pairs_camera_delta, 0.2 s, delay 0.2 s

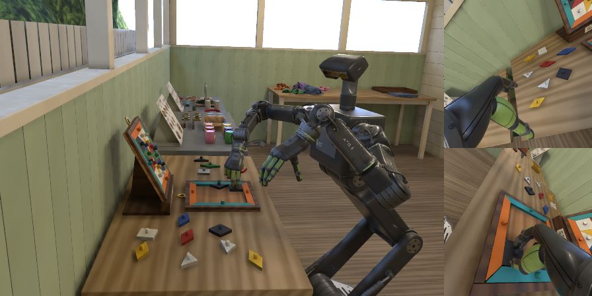R 64 158 1770, -5 96 29, -26 27 -93, 22, tips 15 28 124, 23 67 125, 6 65 125, -10 40 64, -22 39 58. L 177 93 1190, -3 96 27, 97 -4 25, 96, tips 15 12 123, 21 -106 124, 4 -106 125, -13 -107 122, -28 -104 102. Base. Camera 666, 3 -96 -27

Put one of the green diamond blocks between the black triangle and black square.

R: position x=-4 y=-37 z=+2 rotation rx=+0.0 ry=+3.4 rz=+0.9 grip=+10 thumb thumb_x=+0 thumb_y=-5 thumb_z=+0 index index_x=+0 index_y=+4 index_z=+0 middle middle_x=+0 middle_y=+5 middle_z=+0 ring ring_x=+0 ring_y=+0 ring_z=+2 little little_x=+1 little_y=+0 little_z=+2 | L: position x=+0 y=+0 z=+0 rotation rx=+0.1 ry=+0.0 rz=+0.0 | base forward=+0 left=+0 turn_left=+0.0
